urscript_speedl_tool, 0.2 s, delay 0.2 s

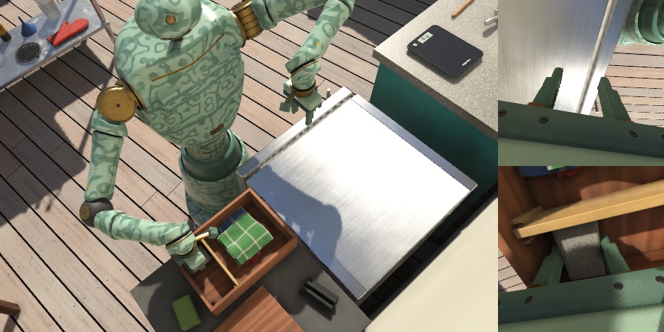R -280 1141 314, 1 100 0, 63 0 -78, 49. L 61 965 698, 0 100 0, -64 0 77, 50. Base. Camera 1177, -9 87 48, 99 10 0

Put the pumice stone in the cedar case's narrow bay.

speedl(in_tool([0.001, 0.000, 0.024, 0.00, 0.00, 0.00]), a=5) # right
rq_move(149) # right
speedl(in_tool([0.000, 0.000, 0.000, 0.00, 0.00, 0.00]), a=5) # left
rq_move(139) # left
set_base([0.000, 0.000, 0.00])
